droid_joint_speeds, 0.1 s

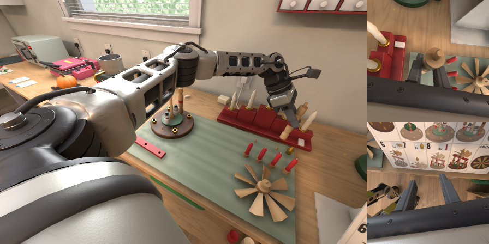R joints 141 98 -120 127 -81 80 -3, 367 -335 1095, 41 28 -87, 57 -82 0, 44. L joints 92 27 -99 55 -47 60 -63, 615 84 1022, 13 -66 -74, -98 -19 0, 20. Torso joints 447. Base. Head 49 41. Camera 96 63 1328, 50 57 -65, 75 -66 0

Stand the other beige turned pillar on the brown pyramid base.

[0.00, 0.00, 0.00, -0.01, 0.00, 0.00, 0.00, 0.60, 0.31, 0.49, 0.05, 0.55, -0.02, 0.24, 0.16, 1.00, 0.000, 0.000, 0.000, 0.00, 0.00, 0.00]
